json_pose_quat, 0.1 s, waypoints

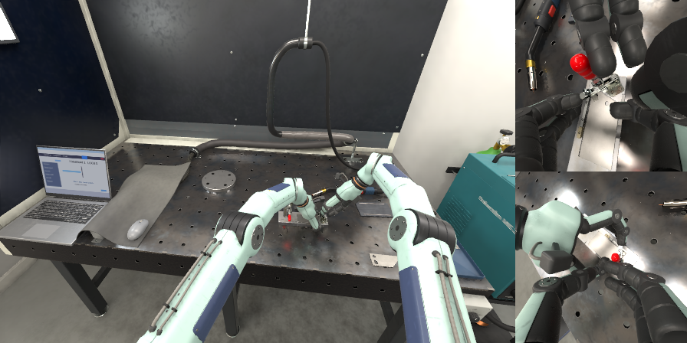R 812 -189 111, 7 48 -87, 65 -69 -33, 13, tips 0 -20 177, 15 15 177, -15 17 178. L 852 -154 25, 36 -44 -82, -93 -27 -26, 43, tips 0 24 150, 15 -37 160, -15 -45 181. Camera 54 11 786, 83 11 -55, 13 -99 0
{"right": {"position": [0.812, -0.189, 0.111], "rotation": [0.223, -0.911, -0.328, -0.117], "gripper": 0.013, "thumb": [0.000, -0.020, 0.177], "index": [0.015, 0.015, 0.177], "middle": [-0.015, 0.017, 0.178]}, "left": {"position": [0.852, -0.154, 0.025], "rotation": [0.060, 0.744, -0.599, 0.290], "gripper": 0.043, "thumb": [0.000, 0.024, 0.150], "index": [0.015, -0.037, 0.160], "middle": [-0.015, -0.045, 0.181]}}

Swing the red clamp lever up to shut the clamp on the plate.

{"right": {"position": [0.810, -0.185, 0.108], "rotation": [0.228, -0.907, -0.335, -0.118], "gripper": 0.036, "thumb": [0.000, -0.026, 0.177], "index": [0.015, 0.046, 0.182], "middle": [-0.015, 0.024, 0.178]}, "left": {"position": [0.850, -0.158, 0.005], "rotation": [0.057, 0.741, -0.607, 0.282], "gripper": 0.042, "thumb": [0.000, 0.025, 0.150], "index": [0.015, -0.036, 0.160], "middle": [-0.015, -0.044, 0.181]}}
